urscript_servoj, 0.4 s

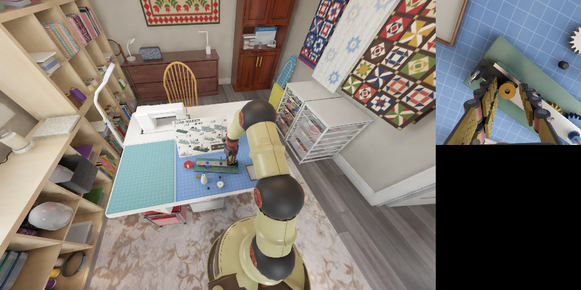R joints 8 29 33 88 0 30 150, 597 -80 83, 0 0 -100, -37 93 0, 35. Torso joints 255. Camera 53 169 988, 61 -18 -77, -28 -96 0
servoj([0.1424, 0.5011, 0.5681, 1.5438, -0.0006, 0.5275, 2.6166])
rq_move(187)
set_torso([0.255])

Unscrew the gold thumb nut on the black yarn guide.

servoj([0.1431, 0.5008, 0.5677, 1.5439, -0.0008, 0.5287, 2.6168])
rq_move(214)
